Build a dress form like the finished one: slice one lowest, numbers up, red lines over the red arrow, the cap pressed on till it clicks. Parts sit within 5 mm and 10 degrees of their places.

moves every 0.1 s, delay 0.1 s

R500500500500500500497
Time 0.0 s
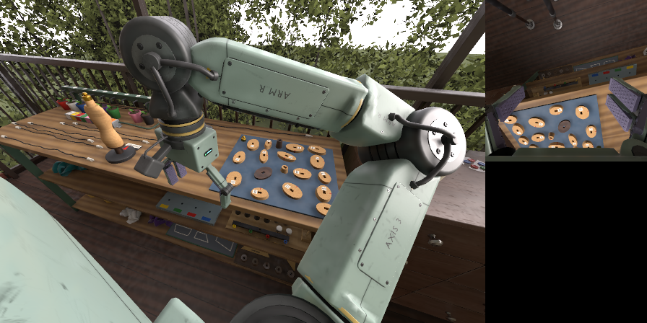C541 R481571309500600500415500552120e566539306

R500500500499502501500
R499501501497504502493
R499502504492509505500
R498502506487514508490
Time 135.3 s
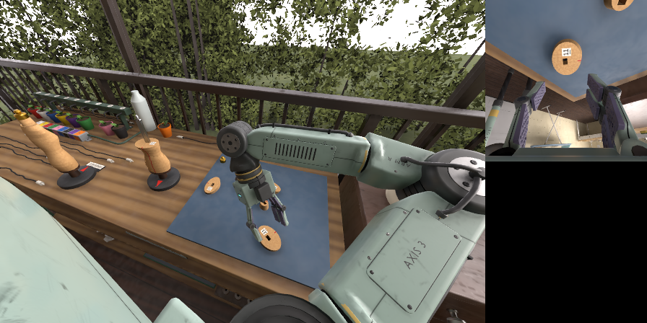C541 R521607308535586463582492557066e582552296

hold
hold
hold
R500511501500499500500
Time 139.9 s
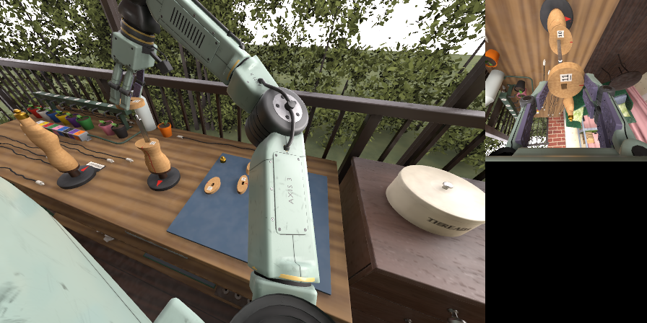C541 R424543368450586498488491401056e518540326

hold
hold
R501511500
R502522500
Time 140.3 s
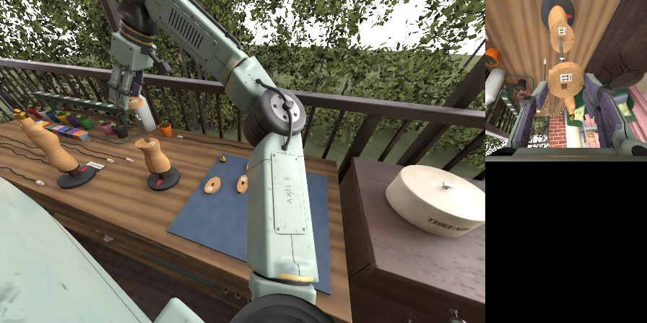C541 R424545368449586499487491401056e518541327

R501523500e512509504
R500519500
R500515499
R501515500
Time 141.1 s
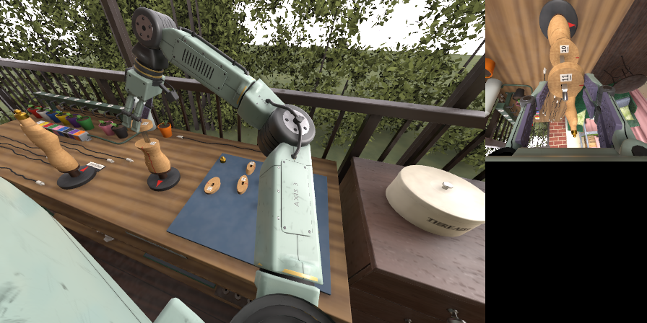C541 R424562368450587499487491401056e525549330

R500535500e511518504
R500523500e506512503
R500511500
hold
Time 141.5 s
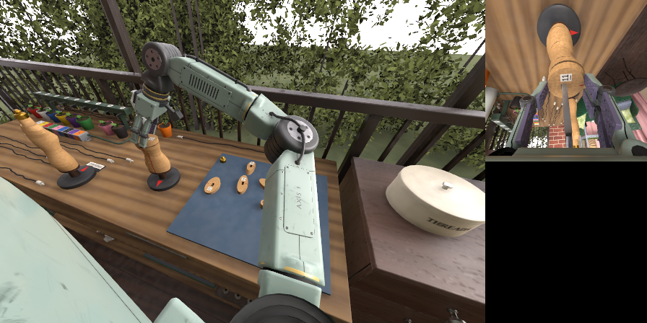C541 R424575368450587499487491401056e529556331

R500500500
hold
R500500500500500500512
hold
hold
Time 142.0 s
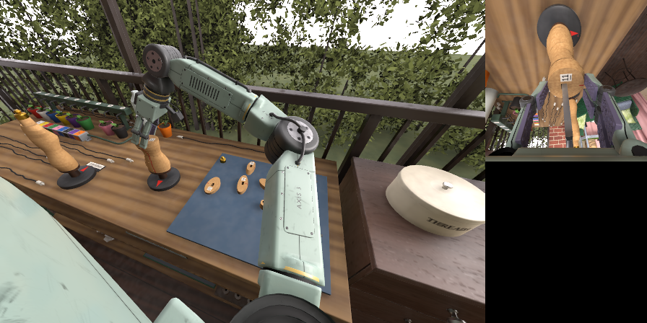C541 R424576368450587499487491401060e530556331

hold
hold
hold
R514498498
R529496496500501500500
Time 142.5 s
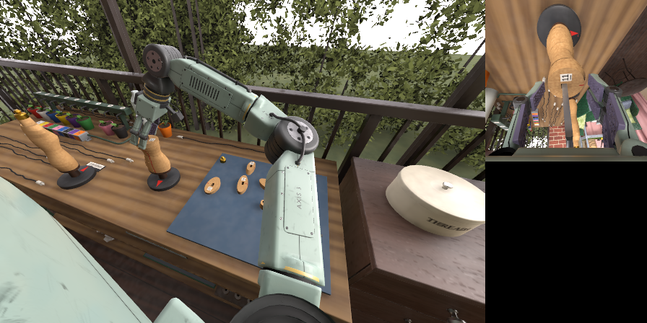C541 R424576368450587499487491401068e530556331

R545491493500503500500e540500488
R553488491500506500500e547495482
R551483490500517500500e549489476
R541481490499528500497e542480472
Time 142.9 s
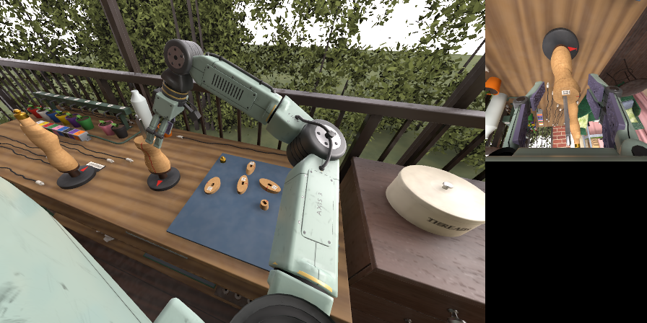C541 R441572366450586502482492402068e545556327

R535484490499534500500e536475469
R532492490500537500500e529484474
R527508491500538500500e522490479
R521523494499538500500e514499489
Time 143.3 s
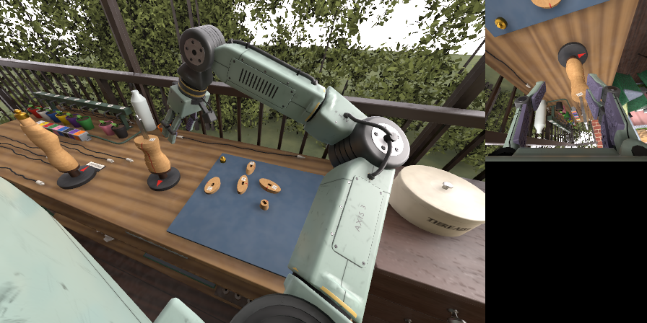C541 R457566362455586524440492420065e561548315

R516531496499538500500e505502497
R514534496499539500500e498504504
R513535496500539500497e491507510
R513535496500539500500e486504512
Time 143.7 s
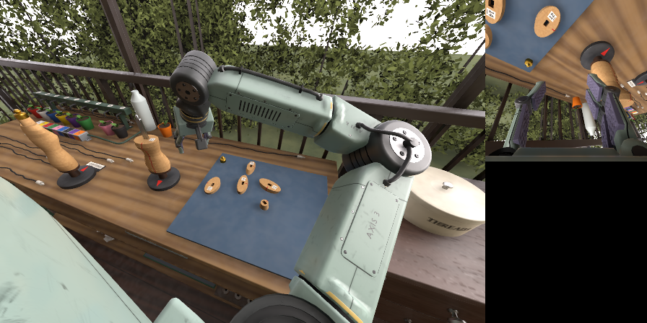C541 R465578360475586544407491465065e565549312

R513535496500539500500
R513535496500538500500
R512537495500536500500
R510539496499532500500e479498512
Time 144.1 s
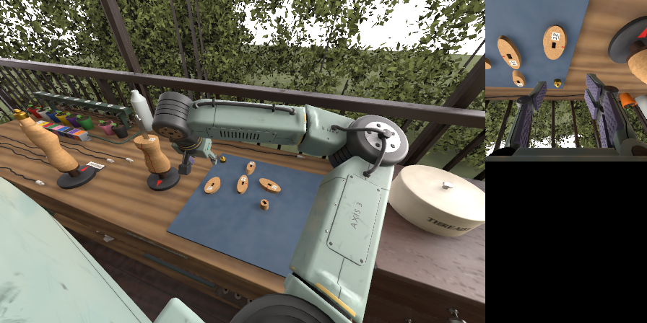C541 R471595358506586551404491527062e556548318

R507537497499522500500
R504530499500511500500
R502516499
R500506499
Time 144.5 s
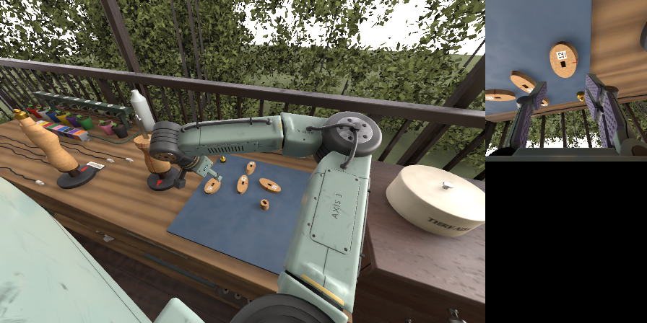C541 R474609357520586547415491552062e552550321

hold
hold
R499511500
R499521499500501500500
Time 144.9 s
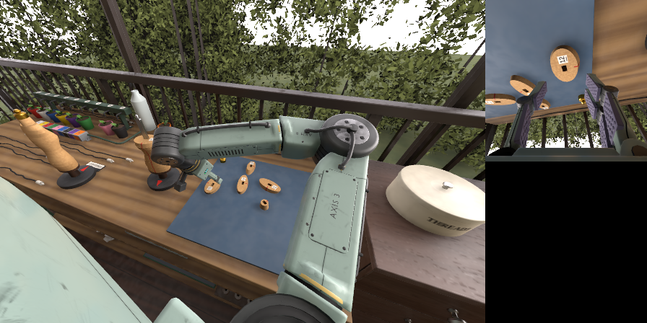C541 R474610357519586547415491551062e552551322

R499524499e497508505
R499520500
R500511500
hold
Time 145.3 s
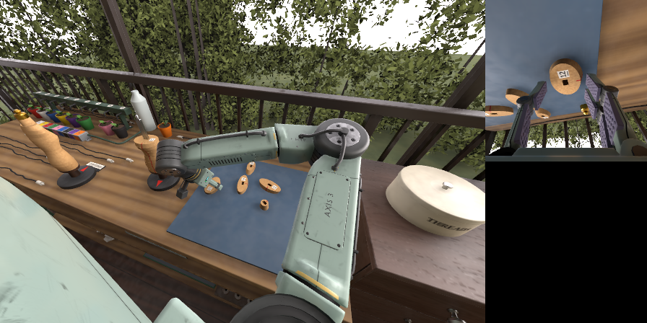C541 R473618357520586547415491552062e551554323

R500500500
R500500500500500500483
hold
hold
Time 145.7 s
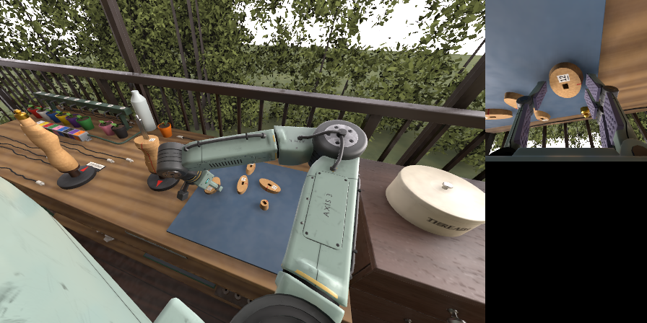C541 R473619357520586547415491552061e551555324

hold
hold
hold
R500500500500500500493
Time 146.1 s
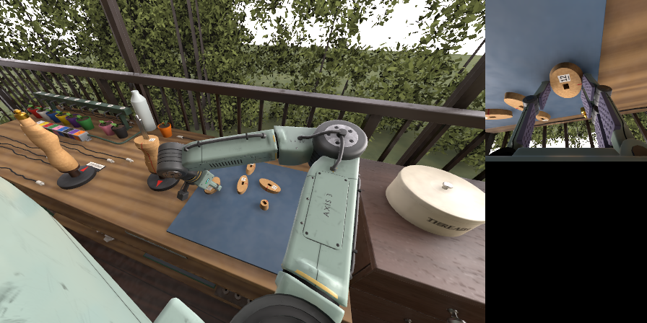C541 R474619357520586547415491552050e551555324

R500500500500500500504
hold
hold
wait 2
R499488500
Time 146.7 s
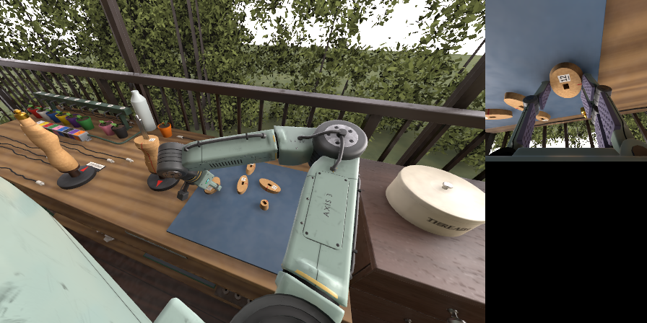C541 R474619357520586547415491552050e551555324

R498473500500499500500
R494458502500495500500e501481492
R490450503500490500500e501479491
R485446504500480500500e505483490
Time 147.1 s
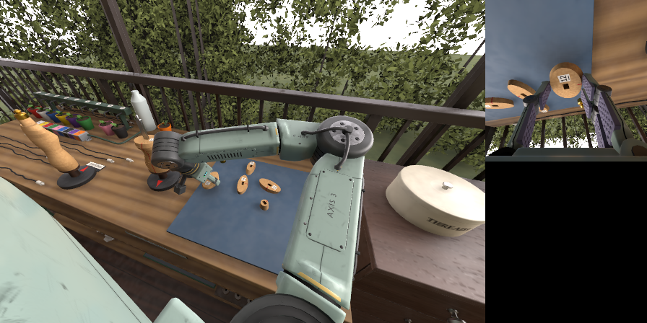C541 R472609357518586547414491550050e551550322

R481450505500471500500e510492491
R480453506500466500500e511499493
R480454507500464500500e509504496
R479455506500464500500e506507500
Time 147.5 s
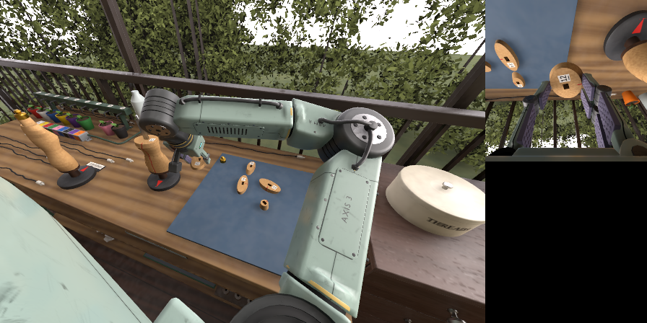C541 R464585359496586550401491507050e555547318

R479456505500464500500e501507503
R480456505501465500500
R480456505501465500500
R479457505500465500500
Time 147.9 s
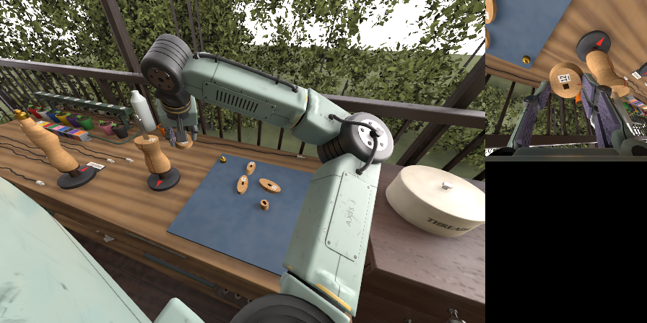C541 R455566361472586542410492457050e553549320

R477457506500464500500
R472462507500464500500
R465468508501465500500e456494514
R457478511501471500500e449491512
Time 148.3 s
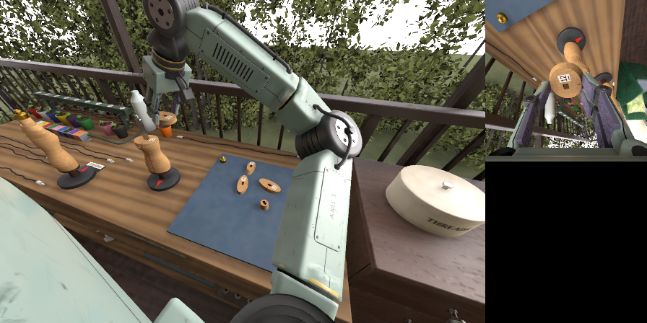C541 R446550363456587524439491421050e543550325

R453487513501478500500e446492509
R459495511501487500500e455494505
R470499508501495500500e470495501
R486501504501499501500
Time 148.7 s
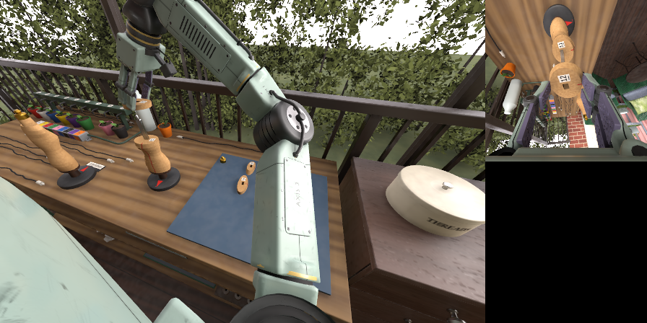C541 R429543368451587508469491405050e522546329

R495500501
hold
hold
R500511500
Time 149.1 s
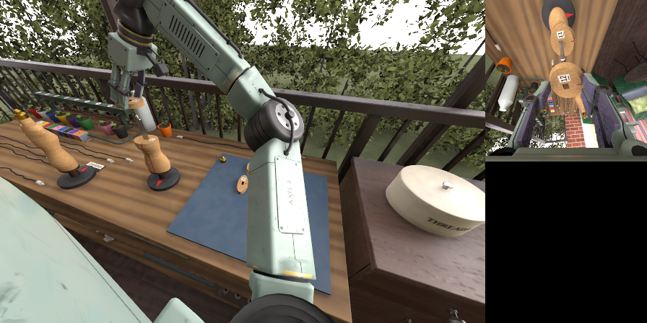C541 R425543369450586508470491405050e518545329

R500521501
R501523501
R500518500
R500515500
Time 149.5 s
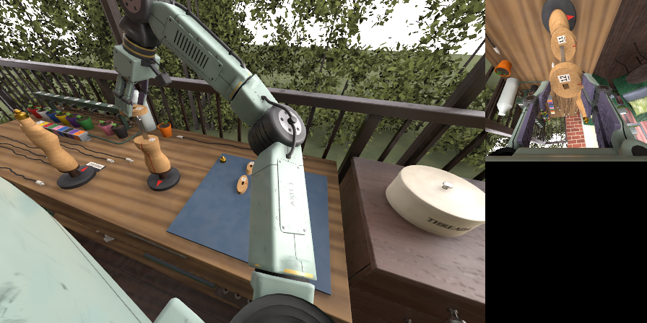C541 R425550369450586508470491405050e521550330

R500515500
R500517500
R500521500
R500529500e510515503
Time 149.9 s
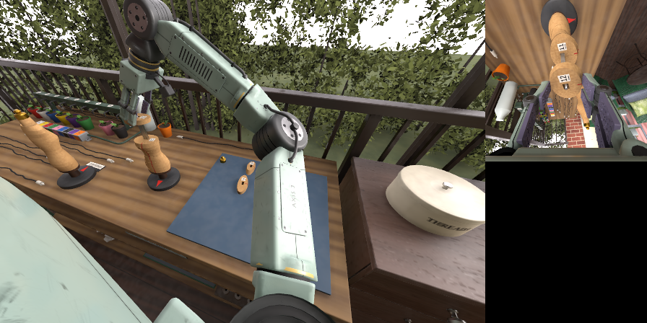C541 R425557369450586508470491405050e523554332

R500536500e512518503
R501532500
R500521500
R500510500
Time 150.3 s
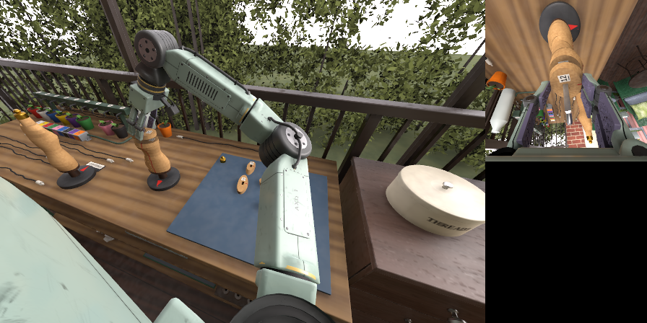C541 R425569369450586508470491405050e528562333

hold
hold
R500500500500500500512
hold
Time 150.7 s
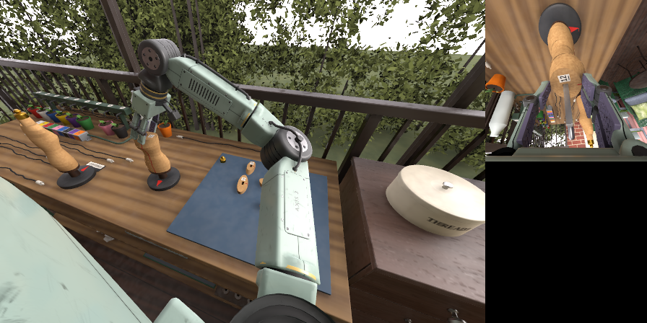C541 R425572369450586508470491405050e528563333

hold
hold
hold
hold
Re501494499
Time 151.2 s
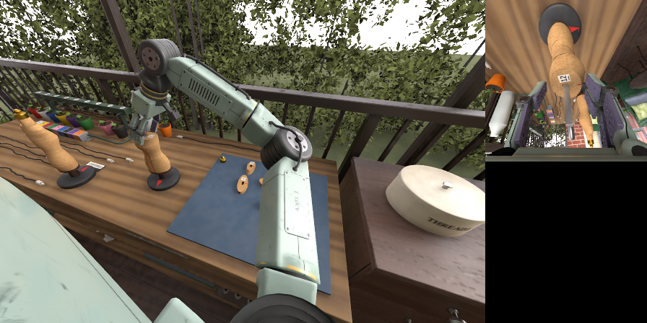C541 R425572369450586508470491405062e528563333

Re507483495
Re509477493
Re508477492
hold
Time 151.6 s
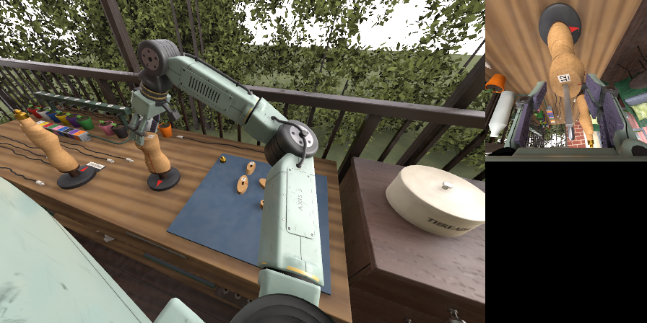C541 R425572369450586508470491405062e531558332

hold
hold
R513498496e512499497
R527497492e525498493
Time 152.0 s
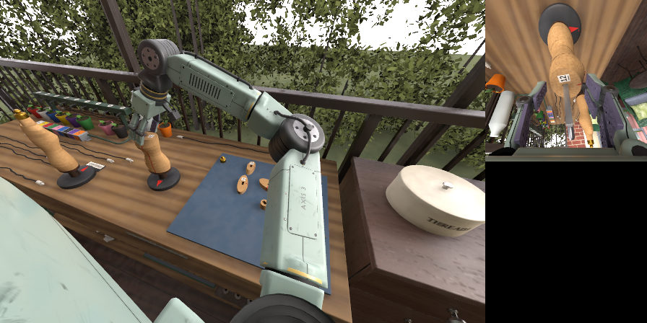C541 R425572369450586508470491405062e534554330

R542496486e539501488
R552497481e548505483
R558503478499503500500e554509478
R558510476499506499497e555512473
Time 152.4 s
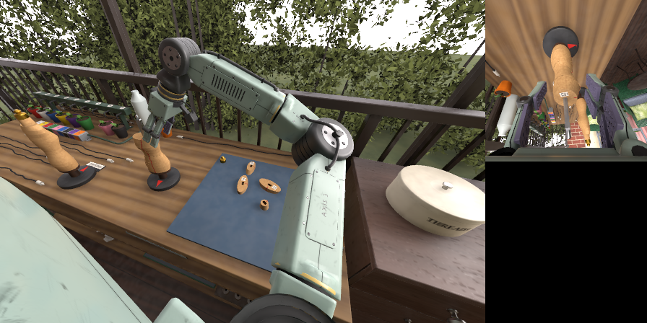C541 R441571363450586508470492405062e548555325

R558517475499509499500e556514467
R558521476499510499495e554517463
R558522480499511500500e550518459
R559522485499512500500
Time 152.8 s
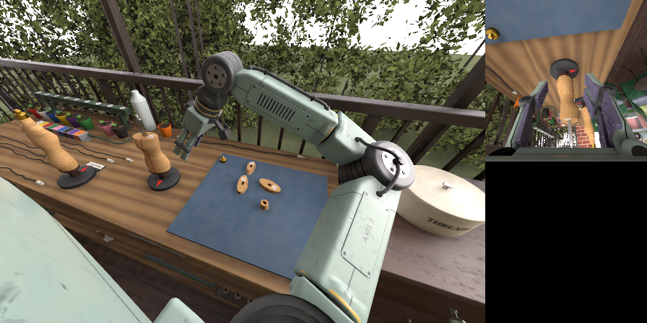C541 R469578352451586515457491410057e577563307

R560523490499512499500
R560523495499512499497
R561523502500512499500e531524453
R563523507500512499500e525523455
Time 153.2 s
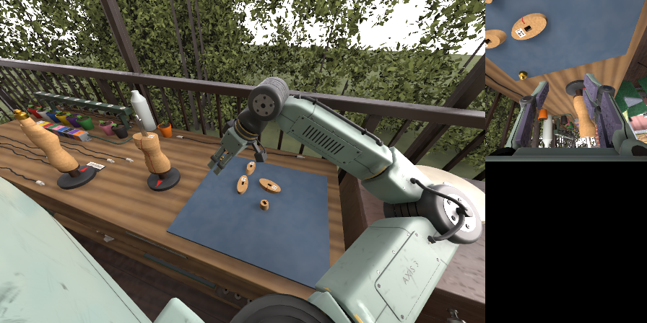C541 R491587349454586523443491418054e589572293

R561522512499512499500e519520460
R559523515499511499500e514519466
R552526516500509499500e509522473
R544529515500507500500e506523478
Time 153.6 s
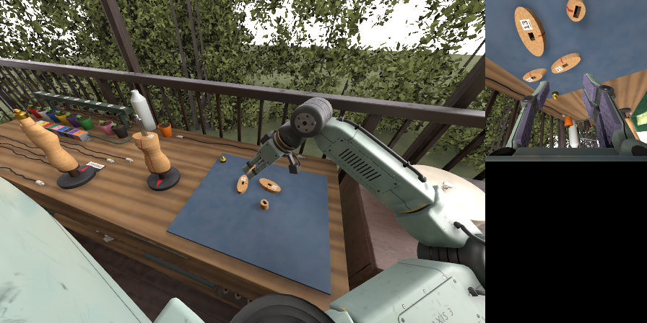C541 R516596353459586530430491429054e598581276

R527529510e503517485
R512526504e500513493
R503516501500501499500
hold
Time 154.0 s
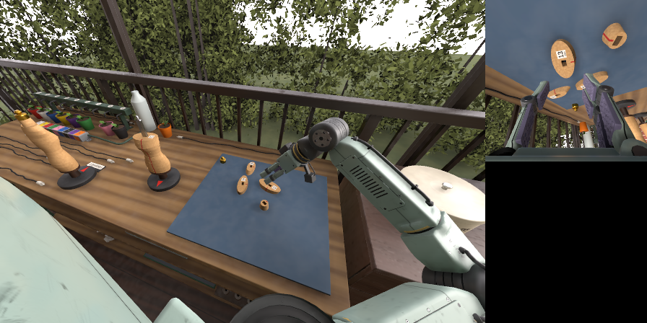C541 R529609358460586532426491433054e600591268

hold
hold
R500500500
R500506500
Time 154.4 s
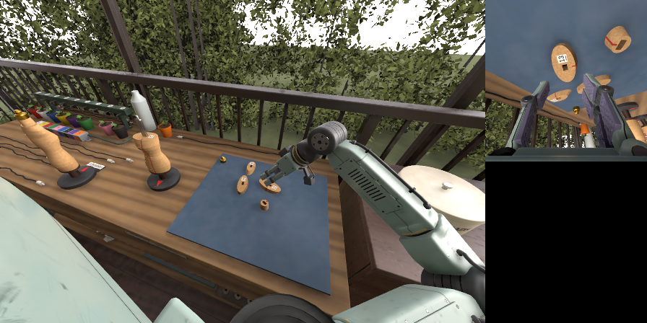C541 R529610358461586532425491434054e600590268

R500516500
R500523500
R500523500
R500516500
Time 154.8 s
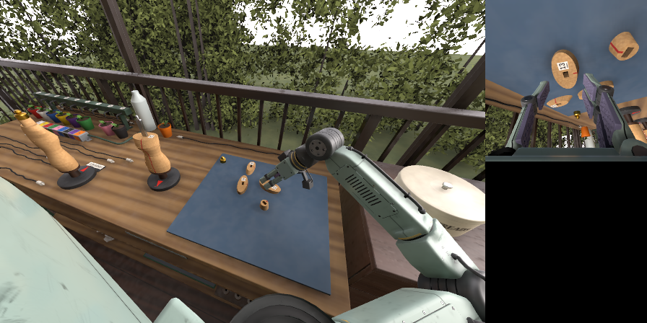C541 R529615358461586532425491434054e600594267

hold
hold
hold
R500500500500500500485
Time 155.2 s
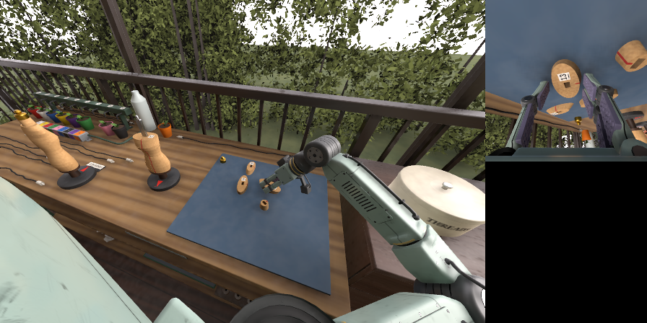C541 R529619358461586532425491434054e599597266

hold
hold
hold
hold
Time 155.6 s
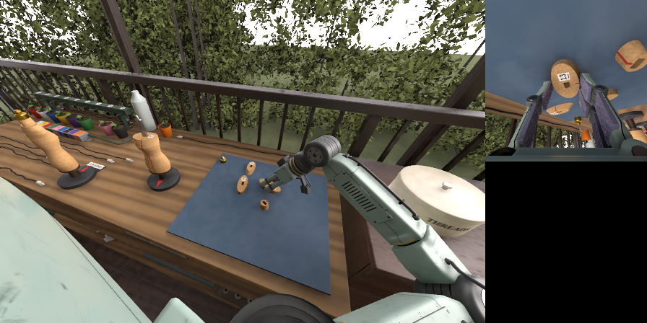C541 R529619358461586532425491434043e599597266

hold
R500500500500500500493
R500500500500500500504
hold
hold
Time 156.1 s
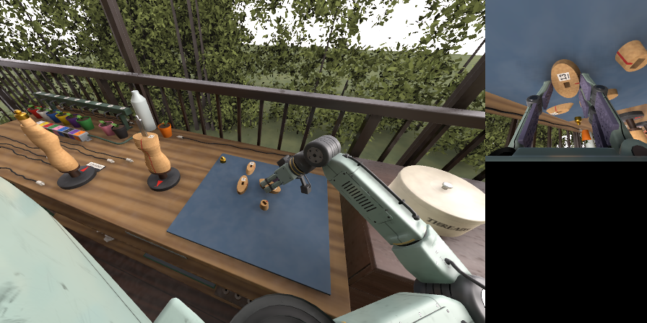C541 R529619358461586532425491434043e599597266

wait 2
R498487500
R495472500e500480510
R484458502500499499500e500470518
R473451504500498500500e495464528
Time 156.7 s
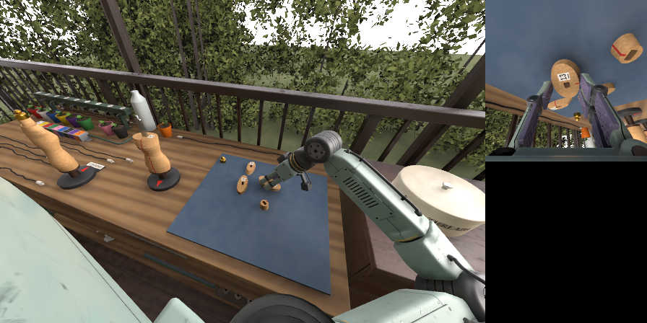C541 R528612358461586532425491434042e599590270

R460452505500495500500e490465537
R452456505500493500500e485466540
R448460506500492501500e480468542
R448460506500491501500
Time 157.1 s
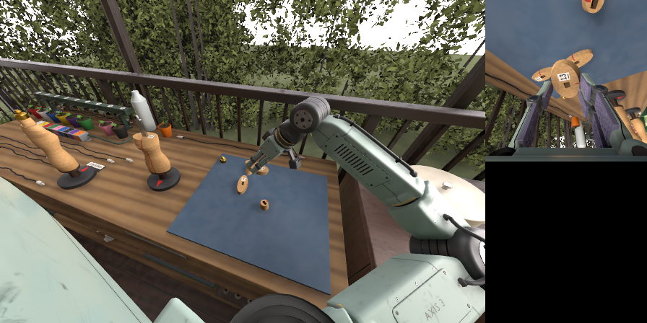C541 R510592360460587529431492428042e593574287

R447460506501490501500
R448461506501490500500
R448460507500490500500e465471537
R448460506500490501500e461469534
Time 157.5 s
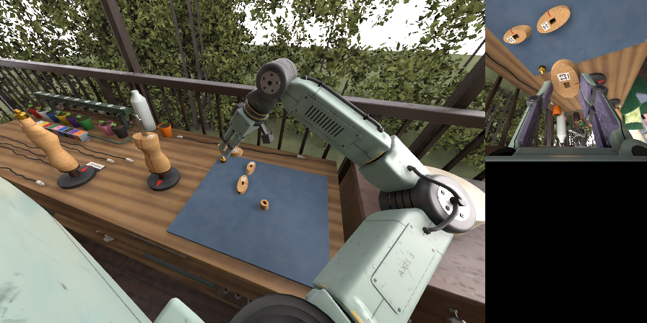C541 R488575362456587523442492419042e579562304

R448460506501490501500e459471530
R448460506501490501500e455472528
R447461506500490500500e450473526
R448462506500490500500e447474523
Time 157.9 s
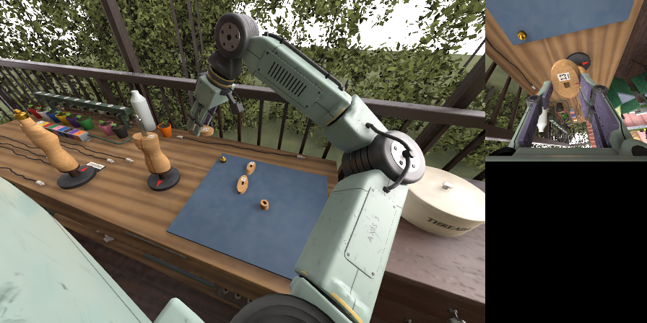C541 R469560365453586517453491412042e565552314

R446466506501491501500
R443471507501492501500e439489521
R441480507501493500500e437494518
R442489507501495500500e441494512
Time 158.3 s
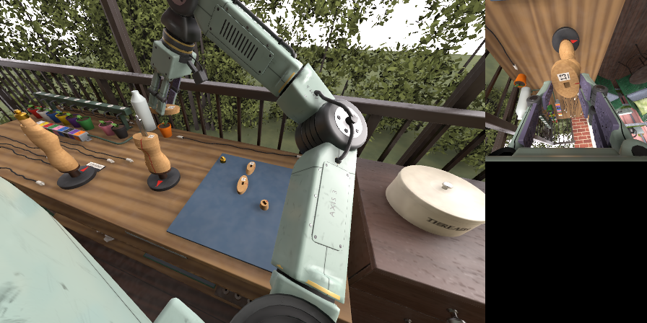C541 R445545367451586510466491406042e540543324

R454496506e458493505
R468500504
R484501503
hold
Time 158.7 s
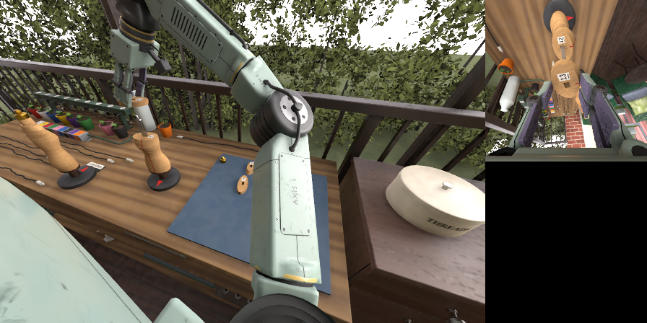C541 R425542369451587508470491405042e520540327

R501500501
hold
R500502500
R500510500
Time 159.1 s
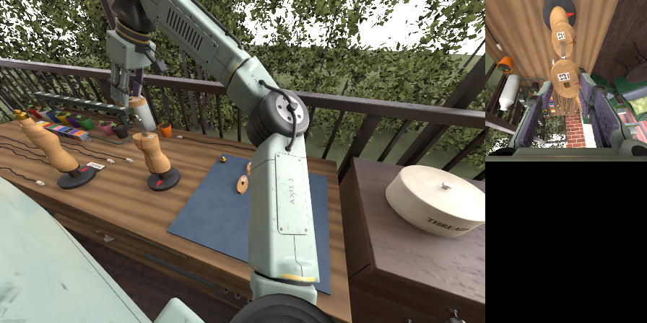C541 R424542369450586508470492405042e519541327

R501519501
R501523501
R501520501
R500516500
